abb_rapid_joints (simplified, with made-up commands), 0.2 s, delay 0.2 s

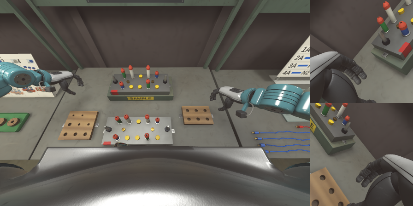R joints 57 88 -80 137 40 -45 51, 349 -305 194, 1 1 -100, 96 28 1, 45, tips 15 16 124, 23 77 126, 6 77 125. L joints 29 81 -41 106 70 -42 14, 445 421 193, 0 0 -100, -98 22 0, 45, tips 15 -17 124, 24 -77 126, 6 -77 125. Torso joints 445. Base. Head 0 60. Camera 96 0 635, 50 0 -87, 0 -100 0
T_ROB_R: MoveAbsJ [56.8,88.4,-80.5,137.2,40.2,-45.0,51.1], v10, fine, tool0;
T_ROB_R: g_MoveTo 45.4;
T_ROB_R: Set_thumb [14.7,16.3,124.5];
T_ROB_R: Set_index [23.5,76.6,125.7];
T_ROB_R: Set_middle [6.2,76.9,125.2];
T_ROB_L: MoveAbsJ [29.2,81.3,-41.2,106.1,70.2,-42.4,13.9], v10, fine, tool0;
T_ROB_L: g_MoveTo 45.0;
T_ROB_L: Set_thumb [15.0,-16.8,124.3];
T_ROB_L: Set_index [23.6,-77.1,125.5];
T_ROB_L: Set_middle [6.0,-76.6,125.0];
Set_torso [445.4];
Set_base [0.0,0.0,0.0];
Set_head [-0.1,59.9];

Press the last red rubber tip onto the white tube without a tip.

T_ROB_R: MoveAbsJ [55.1,96.8,-79.6,129.4,50.5,-34.9,40.2], v200, fine, tool0;
T_ROB_R: g_MoveTo 45.8;
T_ROB_R: Set_thumb [14.8,16.3,124.5];
T_ROB_R: Set_middle [6.2,77.0,125.1];
T_ROB_L: MoveAbsJ [29.2,81.2,-41.2,106.0,70.2,-42.5,13.8], v10, fine, tool0;
T_ROB_L: g_MoveTo 44.9;
T_ROB_L: Set_thumb [15.1,-16.5,124.3];
T_ROB_L: Set_index [23.5,-77.2,125.5];
Set_base [-0.1,0.1,0.0];
